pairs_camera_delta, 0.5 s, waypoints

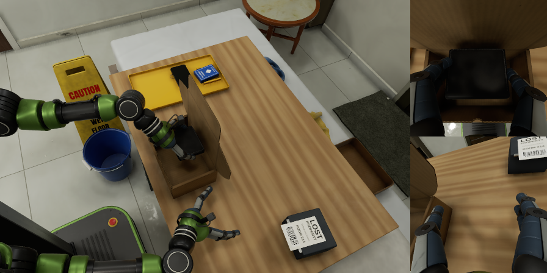R 46 224 866, 66 -12 74, 48 83 -30, 126, tips 0 -75 146, 12 74 147, -12 74 147. L -64 18 963, 52 21 83, 35 83 -43, 99, tips 0 58 146, 12 -54 147, -12 -61 146. Base. Camera 1775, 4 -53 -85

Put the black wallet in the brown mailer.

R: position x=+0 y=+0 z=+0 rotation rx=+0.0 ry=+0.1 rz=+0.0 | L: position x=-3 y=+47 z=+75 grip=-15 thumb thumb_x=+0 thumb_y=-13 thumb_z=+1 index index_x=+0 index_y=+6 index_z=+1 middle middle_x=+0 middle_y=+16 middle_z=+1
